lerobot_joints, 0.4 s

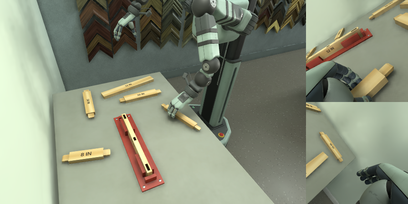R joints 140 11 47 99 49 -7 -5, 557 -75 243, 0 0 -100, 100 0 0, 81, tips 13 -10 103, 18 89 104, 3 90 105, -11 90 102. L joints 116 2 -35 113 -46 31 0, 489 314 21, 7 -26 -96, -97 -24 -1, 22, tips 14 -21 104, 17 -56 105, 3 -56 105, -11 -55 102. Torso joints 706. Base. Camera 889 891 637, -35 -69 -63, -90 44 1
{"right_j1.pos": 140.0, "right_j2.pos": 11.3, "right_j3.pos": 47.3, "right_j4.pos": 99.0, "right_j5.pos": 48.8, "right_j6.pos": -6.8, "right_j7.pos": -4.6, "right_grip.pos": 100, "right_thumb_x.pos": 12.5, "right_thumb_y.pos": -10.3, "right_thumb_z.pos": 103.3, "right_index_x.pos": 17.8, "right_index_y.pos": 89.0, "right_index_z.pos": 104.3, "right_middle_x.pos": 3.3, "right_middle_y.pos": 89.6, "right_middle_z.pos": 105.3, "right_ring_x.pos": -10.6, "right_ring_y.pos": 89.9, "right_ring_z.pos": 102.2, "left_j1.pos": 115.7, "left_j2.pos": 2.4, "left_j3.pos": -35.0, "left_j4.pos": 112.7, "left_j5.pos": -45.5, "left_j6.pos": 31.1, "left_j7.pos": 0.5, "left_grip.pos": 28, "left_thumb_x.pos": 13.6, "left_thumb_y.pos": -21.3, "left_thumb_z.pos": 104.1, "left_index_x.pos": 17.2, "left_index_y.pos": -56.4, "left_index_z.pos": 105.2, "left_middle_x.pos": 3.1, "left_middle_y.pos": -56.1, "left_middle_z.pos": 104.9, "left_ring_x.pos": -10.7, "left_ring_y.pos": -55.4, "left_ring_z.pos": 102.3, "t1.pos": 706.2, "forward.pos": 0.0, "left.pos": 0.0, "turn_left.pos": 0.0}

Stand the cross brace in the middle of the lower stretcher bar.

{"right_j1.pos": 140.1, "right_j2.pos": 11.3, "right_j3.pos": 47.4, "right_j4.pos": 99.1, "right_j5.pos": 48.8, "right_j6.pos": -6.8, "right_j7.pos": -4.6, "right_grip.pos": 100, "right_thumb_x.pos": 12.5, "right_thumb_y.pos": -10.3, "right_thumb_z.pos": 103.3, "right_index_x.pos": 17.8, "right_index_y.pos": 89.0, "right_index_z.pos": 104.3, "right_middle_x.pos": 3.3, "right_middle_y.pos": 89.6, "right_middle_z.pos": 105.3, "right_ring_x.pos": -10.6, "right_ring_y.pos": 89.9, "right_ring_z.pos": 102.2, "left_j1.pos": 126.4, "left_j2.pos": -1.3, "left_j3.pos": -39.0, "left_j4.pos": 119.3, "left_j5.pos": -47.8, "left_j6.pos": 26.6, "left_j7.pos": -3.8, "left_grip.pos": 9, "left_thumb_x.pos": 15.0, "left_thumb_y.pos": -45.1, "left_thumb_z.pos": 95.6, "left_index_x.pos": 16.9, "left_index_y.pos": -41.7, "left_index_z.pos": 100.2, "left_middle_x.pos": 3.4, "left_middle_y.pos": -49.6, "left_middle_z.pos": 102.7, "left_ring_x.pos": -10.4, "left_ring_y.pos": -52.2, "left_ring_z.pos": 101.5, "t1.pos": 706.3, "forward.pos": 0.0, "left.pos": 0.0, "turn_left.pos": 0.0}
